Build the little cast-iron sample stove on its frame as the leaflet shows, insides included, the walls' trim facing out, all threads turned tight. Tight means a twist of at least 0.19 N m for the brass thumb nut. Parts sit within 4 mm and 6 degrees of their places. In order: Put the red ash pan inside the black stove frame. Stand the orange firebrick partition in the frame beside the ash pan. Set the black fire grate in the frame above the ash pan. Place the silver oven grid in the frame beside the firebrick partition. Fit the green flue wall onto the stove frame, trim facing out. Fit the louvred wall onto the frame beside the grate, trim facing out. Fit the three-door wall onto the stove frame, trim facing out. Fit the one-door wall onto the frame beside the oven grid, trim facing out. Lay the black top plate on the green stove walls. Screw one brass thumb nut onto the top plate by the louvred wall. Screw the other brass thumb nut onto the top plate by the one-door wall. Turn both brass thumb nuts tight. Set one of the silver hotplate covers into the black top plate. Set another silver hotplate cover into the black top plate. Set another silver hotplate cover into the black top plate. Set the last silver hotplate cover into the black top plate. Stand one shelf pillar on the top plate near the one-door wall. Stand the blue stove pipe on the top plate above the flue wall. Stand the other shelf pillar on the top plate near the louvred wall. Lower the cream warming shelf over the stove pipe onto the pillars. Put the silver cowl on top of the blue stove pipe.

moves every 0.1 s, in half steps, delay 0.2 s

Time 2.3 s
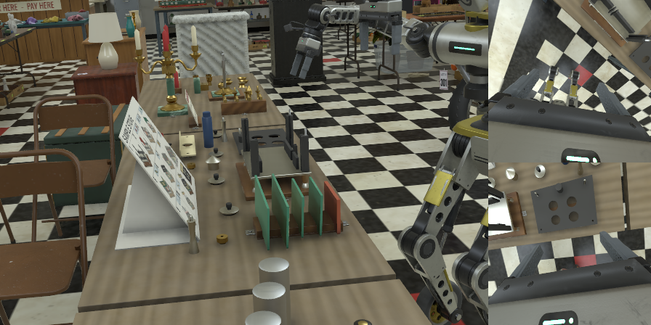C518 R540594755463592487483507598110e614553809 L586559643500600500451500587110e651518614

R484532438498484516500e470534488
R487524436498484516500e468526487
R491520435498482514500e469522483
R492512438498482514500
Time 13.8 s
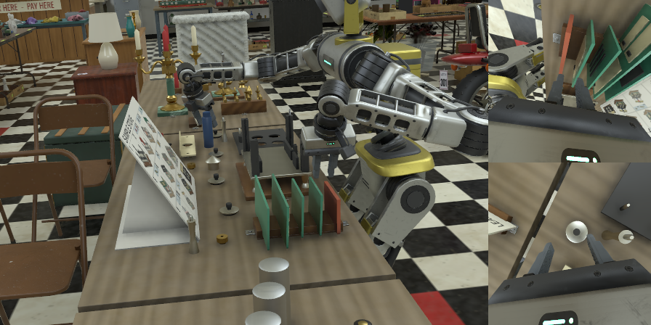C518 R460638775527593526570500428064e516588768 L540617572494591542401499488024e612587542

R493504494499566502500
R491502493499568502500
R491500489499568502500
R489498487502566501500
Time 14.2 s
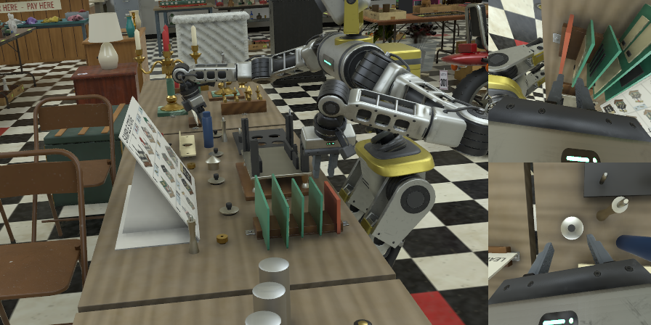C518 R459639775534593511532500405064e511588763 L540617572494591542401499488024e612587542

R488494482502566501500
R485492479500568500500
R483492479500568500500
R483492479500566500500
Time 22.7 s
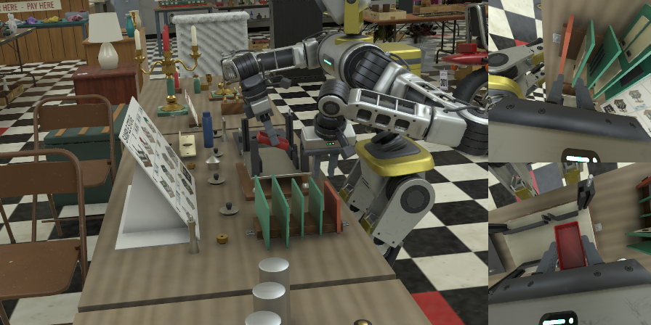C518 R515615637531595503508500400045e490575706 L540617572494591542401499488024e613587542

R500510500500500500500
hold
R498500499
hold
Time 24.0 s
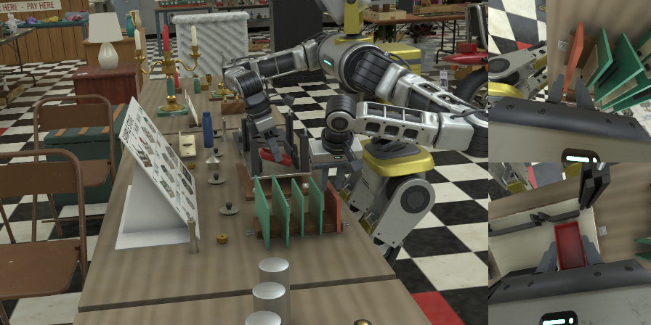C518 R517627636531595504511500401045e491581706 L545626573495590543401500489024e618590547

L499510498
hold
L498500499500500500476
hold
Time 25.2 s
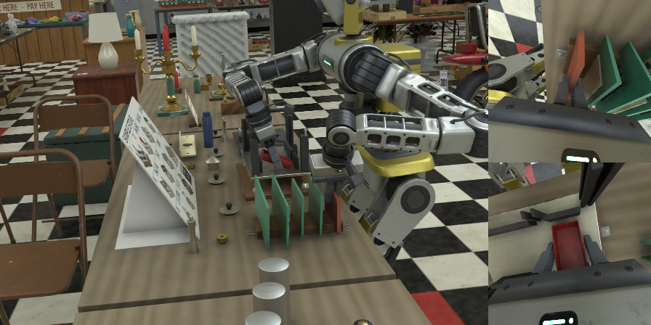C518 R517633636531595504512500401054e491584706 L545633573495590542401500489008e619590548

hold
R500496500499500512500
R498492499497500524500
R498490499496500528500
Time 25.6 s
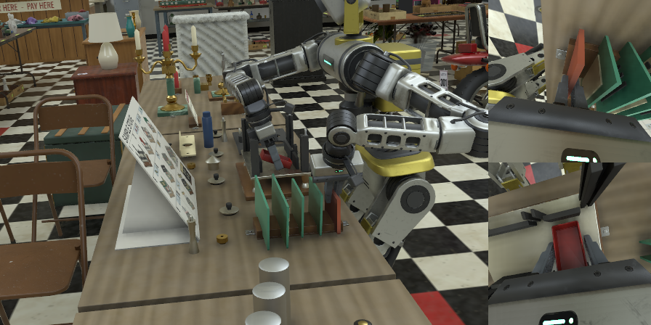C518 R517632636530595503511500401054e491583706 L545633573495590542401500489008e620590548

R498490499496500528500
R500492500496500530500
R498490499496500530500
R498490501496500528500
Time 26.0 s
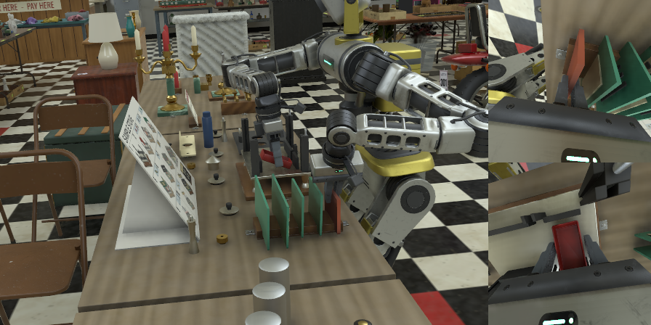C518 R517630636509600501511500401054e490579705 L545633573495590542401500489008e620590548

R498492501497500524500
R500494500
R500498500501500504500
hold
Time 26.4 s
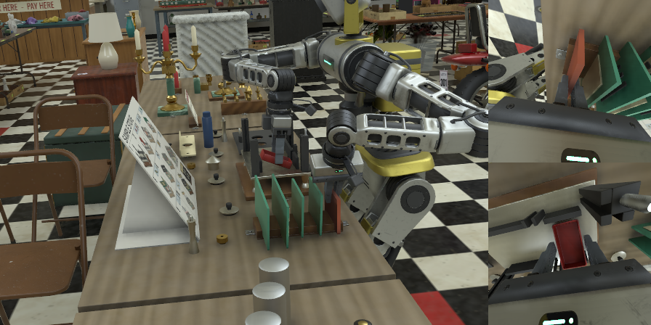C518 R516628636490599498512500401054e490574702 L545633573495590542401500489008e619590548

R500502500500500500460
R500500500500500500460
R500500500500500500490
R500500500500500500490
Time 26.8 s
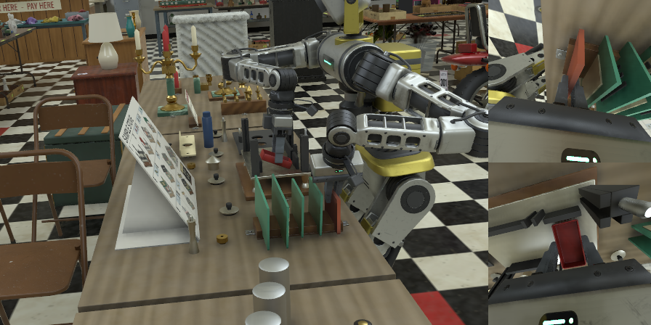C518 R516628636489599499511500401045e490573702 L545633573495590542401500489008e620590548

R500500500500500500490
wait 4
R504498501
R508496500501500496500
R506500500502500486500
R502506501503500474500
R500510500503500466500
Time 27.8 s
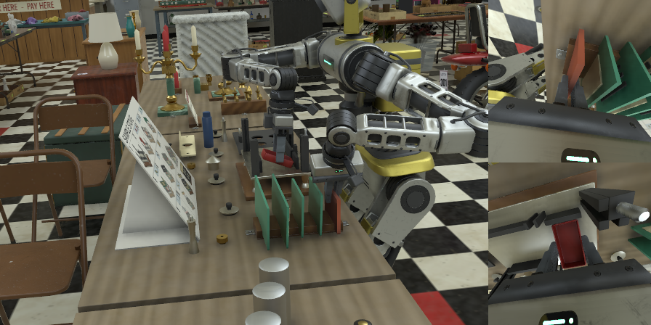C518 R517627636491600499511500401045e490573701 L545633573495590542401500489008e620590548

R500512500503500466500
R500512500503500468500
R500512500504500470500
R500510500504500476500
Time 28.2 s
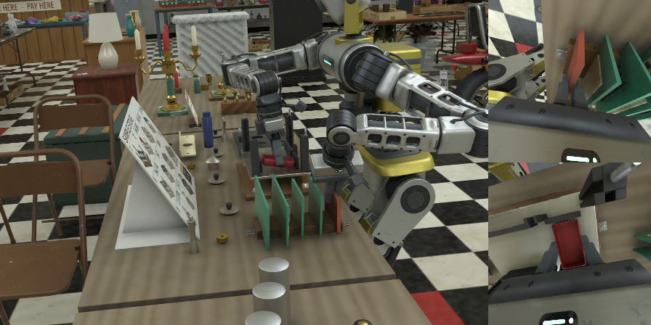C518 R517630636516599502511500401045e490578705 L545633573495590542401500489008e620590548

R502508501502500484500
hold
R500502500501500498510
R500502500500500500509
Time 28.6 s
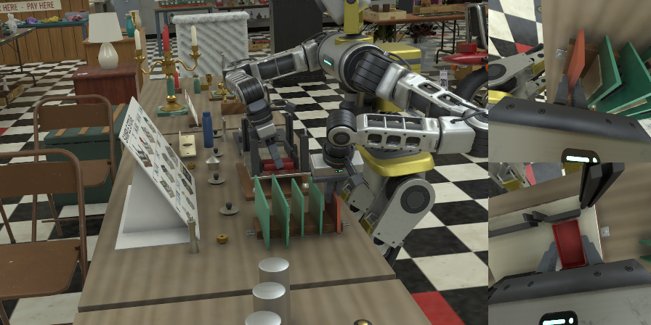C518 R517632636531595504511500401045e491583706 L545633573495590542401500489008e620590548

hold
hold
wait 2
R500474500 L500474500
R496450501 L498448499
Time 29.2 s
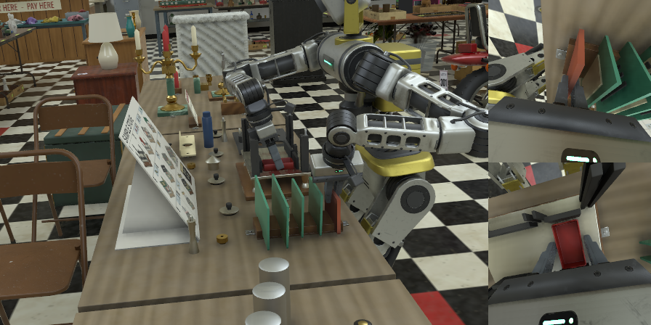C518 R517632636531595504511500401054e491583706 L545633573495590542401500489008e620590548

R480436513500502508500 L495426503498502499500e478498483
R456436531498506514472 L488412507500506500500e465484470
R429452553498510522500 L475400516500514500500e439462450
R410472571499514525500 L461398529500524500500e409446438
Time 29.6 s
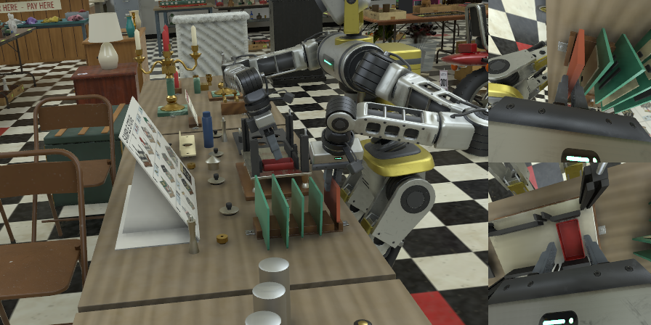C518 R516623637529596503511500401054e490578707 L545624573495591542401500489008e617589546

R406492584499514520500 L451408551498538499500e383428435
R412508592499514512500 L447422572498548499500e362412445
R416516595500514508500 L448444591500556500500
R416518595502512507500 L451462603500560500500
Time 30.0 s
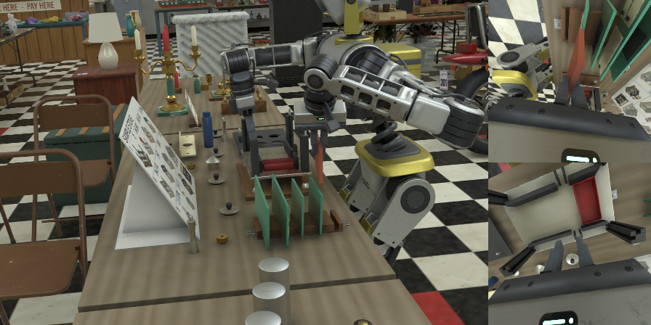C518 R498616652513599500502500400026e489571723 L537603580503591541400500507008e599578534

R416518595502512507500 L452470607499564502500
R416518595502514509500 L452470607501564502500
R418518596502514509500 L450472606501564502500
R418518594502512509500 L450472606501564502500
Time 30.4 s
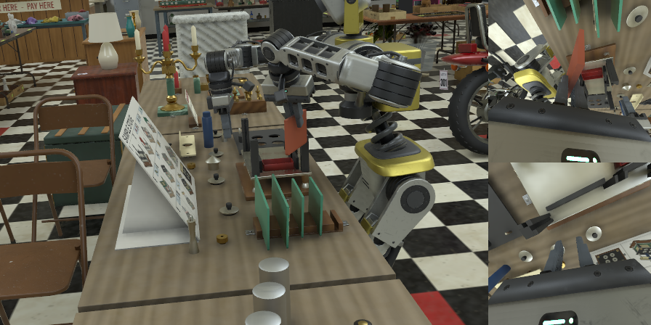C518 R480620672508600499492500400026e494572742 L527593601520592535413501549008e566554531

R416518595502512509500 L451478609499564502500e363446605
R418518596500514508500 L458488609502564501500e376464617
R418516596500514506500 L481518605502562499500e397488611
R418516596502514507500 L503548594503556497500e414512601
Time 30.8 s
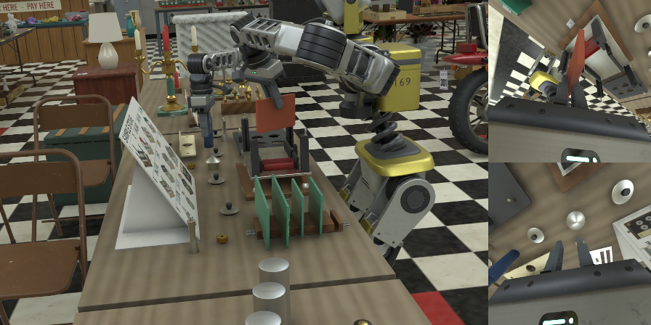C518 R465623690503600500483500401026e500573754 L518587621532592523441500581008e534539550

R416518593504512509500 L512564570502542499500e439522577
R416518593504512509500 L512564545502526499500
R416518593503514511500 L507556521502512499500
R416518593505514514500 L503546505
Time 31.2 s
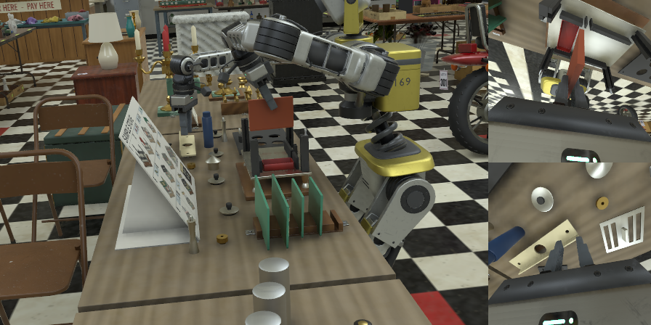C518 R447627712498600500473500404026e503573758 L516593642541591508480501598008e515540571

R419520590507512519500 L500526500
R426518581508510523500 L498510499
R443514563509508521500
R460510541506506516500
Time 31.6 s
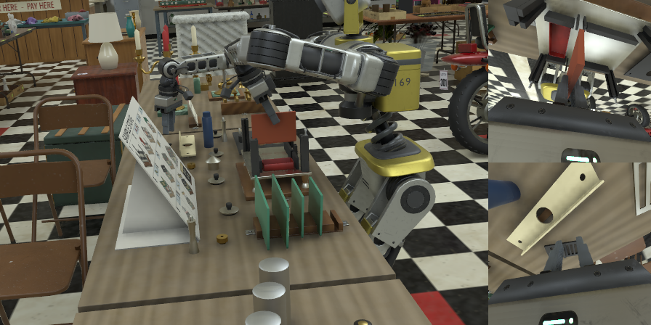C518 R427632735488599505463500407026e502574756 L517604646542590505488500599008e512545574

R478506519504502509500
hold
R498500499
hold
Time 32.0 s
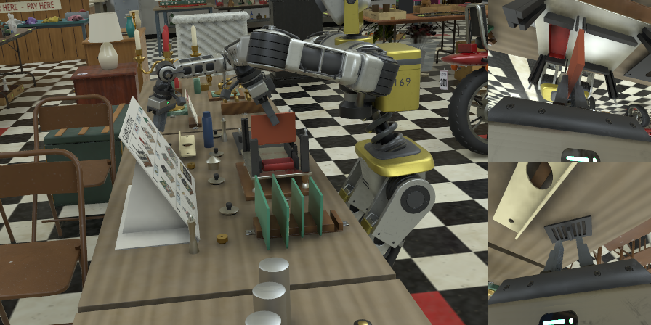C518 R418634745477597510459500409026e501575755 L517605646542591505488500599008e512545574

hold
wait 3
R496516499500502500500 L502506501500502500500
R491532502 L502514501
R491542504 L500518500
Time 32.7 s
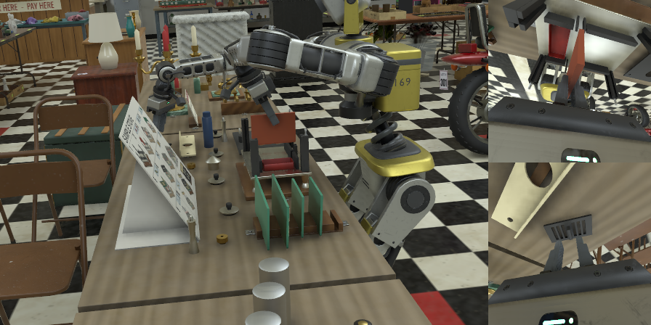C518 R418634745477597510459500409026e501575755 L517605646542591505488500599008e512545574

R491540504502500501500 L501516498
R491536504 L500508500498500501500
R493530504 L500502500
R497518503 L500500500500500500500
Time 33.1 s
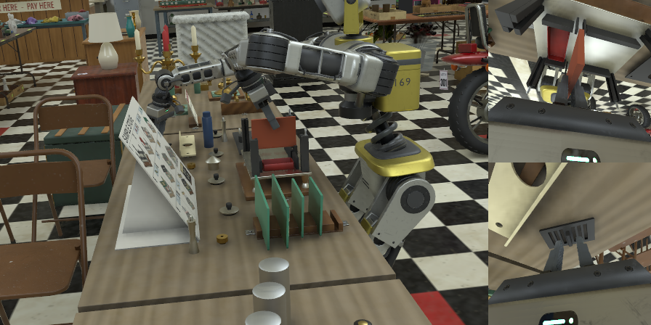C518 R416642746477597511458500409026e499579751 L517608646542590505489500599008e511547575

hold
L500498500
R500500500500500500474
R500500500
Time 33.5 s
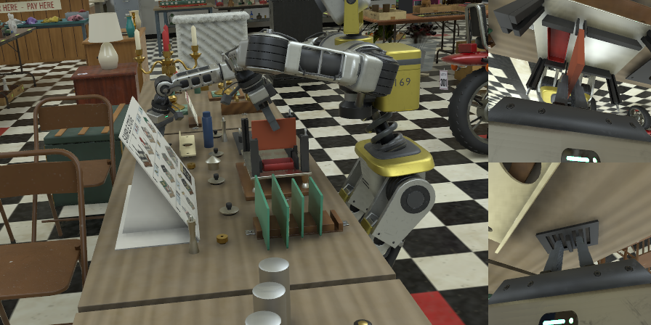C518 R415646746477597511458501409026e499581749 L517609646542591504489500599008e511547575

hold
hold
hold
hold
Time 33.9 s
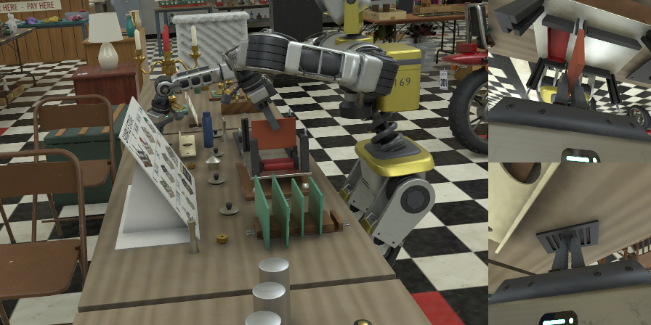C518 R415646746477597511458501409007e499581749 L517609646542591504489500599008e511547575

L500522500
L500542500e495512505
L502550501
L500542500
L500526500
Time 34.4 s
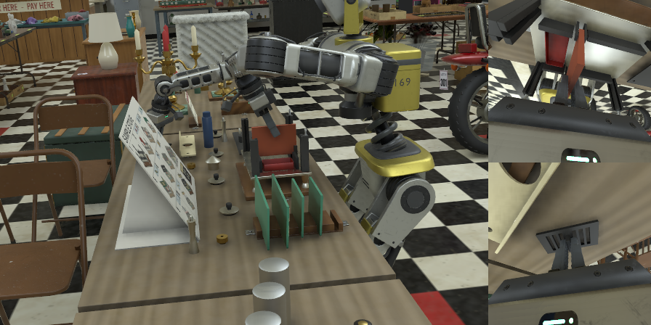C518 R415646746477597511458500409007e499581749 L517614646542591504489500599008e510548575

L500510500500500500510
hold
hold
hold
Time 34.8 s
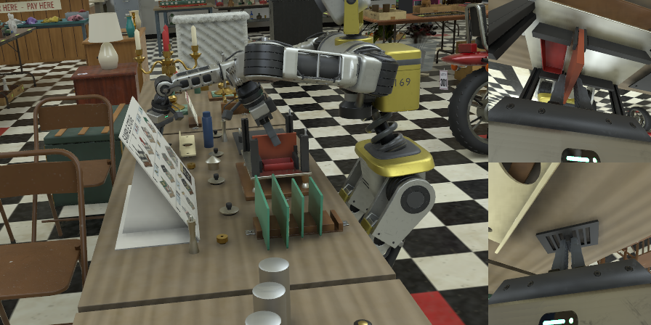C518 R415646746477597511458500409007e499581749 L517619646542591504489500599018e509551576

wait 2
L500476500
L500450500
L499430496499492502500
R500496500 L500428492499480502506
R501474498 L500452485499460504500e532466459
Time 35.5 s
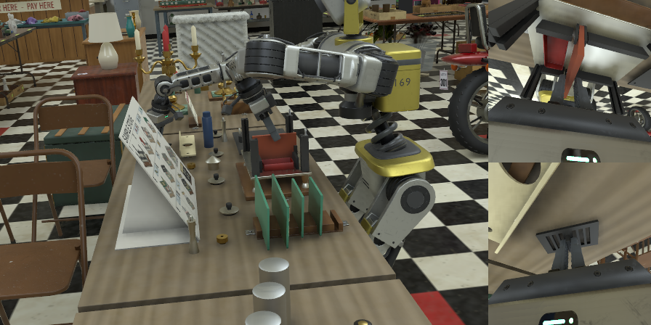C518 R415646746477597511458500409007e499581749 L517616646542591504489500599018e510549575

R504450493499496502500 L498482477498444506500e542472447
R520438464499482502500 L497498472496436505500
R541442433500466500500 L498502470497434503500
R554450409500454500500 L498502470497434503500
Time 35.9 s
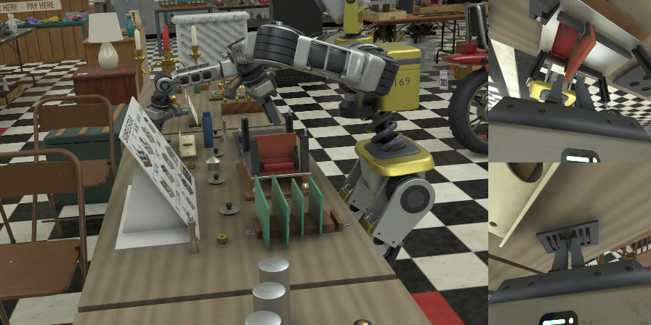C518 R415641746476596511460500409007e499578751 L517604643536592514462500593024e517542567

R564458397501448498500 L496502470495434505500e550482454
R569462393499444498500 L494500469493434504500e550478462
R573462394498444499500 L494500467493434502500e551482464
R578462397500444500500 L495502465493434502500e548488470
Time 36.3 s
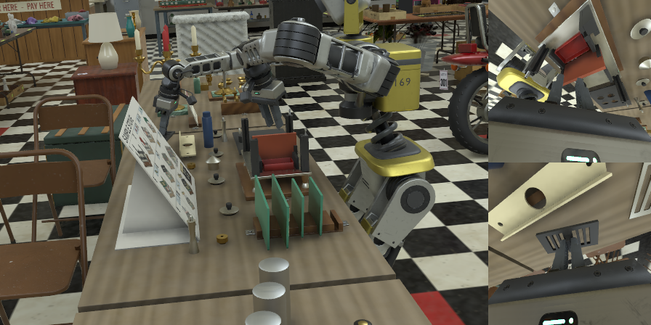C518 R424632731474596505484501401007e504574759 L516604638525593526427501568024e527539555

R582460400501442498500 L494502463493434502500e547488472
R587460404499444498500 L492502461494432500500e546488475
R590460407498444499500 L492504461492432498500e544488477
R591460411500444500500 L491504458492434498500
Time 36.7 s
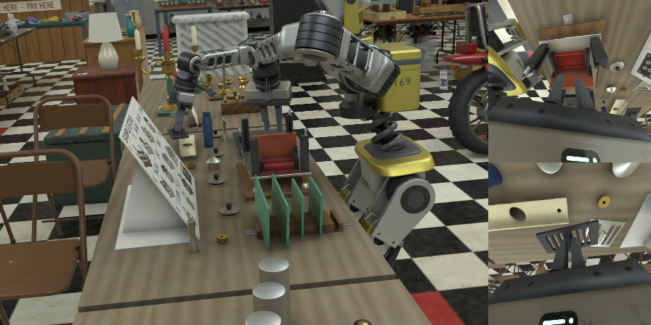C518 R442622706475597493531501405007e506572762 L515604629507595530402501519024e538536548

R593460412500444500500 L491504458492434498500
R595462410501446498500e480478476 L489504456493434496500
R595462410499448498500 L492504454493434496500e526512482
R595464412501450498500 L490504454493434496500e522518481
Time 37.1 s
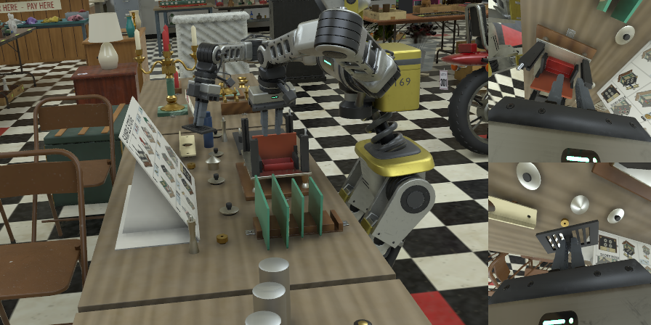C518 R461614687480597483566501425007e504570760 L512605620494597525405502469024e546535544

R595468412500450500500 L490504454495434495500e517524482
R595470412498452499500 L491504456495432495500e517518482
R595470412498454499500 L493506457495432495500e512522487
R595472412500454500500 L495506459498434493500e512524487
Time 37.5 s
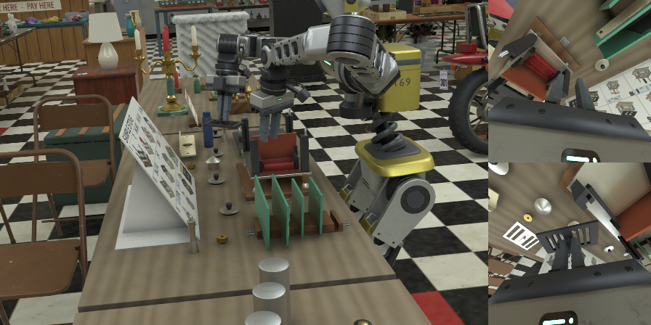C518 R482607667488597477589501455007e498565750 L510606611487598516431503428024e552538540

R595474412500454500500 L495506459500434494500
R591474417500458500500 L496506462500434494500
R585480426501462498500 L496506463500434494500
R563506445499472498500 L497506466500434494500e506518493
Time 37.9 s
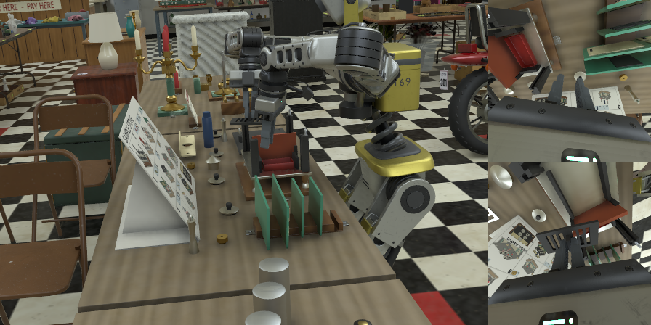C518 R502601648496597475599501489007e491561732 L509607601486599508474504403024e555543537

R537532465498482499500 L498508468500432494500
R516552486 L498508470502432494500
R505558497 L500508471501434496500
R499556502 L502508471503434497500
